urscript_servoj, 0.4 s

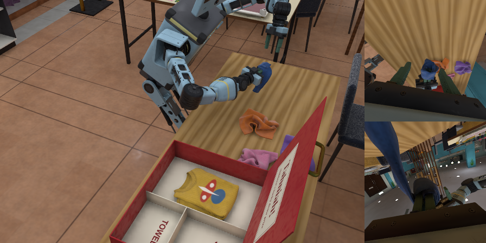R joints 109 54 -96 119 -121 -8 -155, 506 -42 1009, 35 93 -4, -93 36 10, 4. L joints 145 28 -97 90 -58 78 120, 516 60 1087, 0 -34 -94, 86 -48 17, 70. Torso joints 383. Base. Camera 785 -1650 2056, -32 67 -67, 90 43 0
servoj([1.9097, 0.9368, -1.6841, 2.0785, -2.1173, -0.1347, -2.7023]) # right
rq_move(247) # right
servoj([2.5240, 0.4961, -1.6973, 1.5740, -1.0060, 1.3587, 2.0900]) # left
rq_move(92) # left
set_torso([0.383])
set_base([0.000, 0.000, 0.0000])

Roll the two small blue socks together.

servoj([2.0200, 0.9244, -1.8100, 2.0412, -2.1827, -0.2713, -2.5969]) # right
rq_move(255) # right
servoj([2.4467, 0.6181, -1.6288, 1.6762, -1.0353, 1.2263, 1.8388]) # left
rq_move(99) # left
set_base([0.000, 0.000, -0.0001])
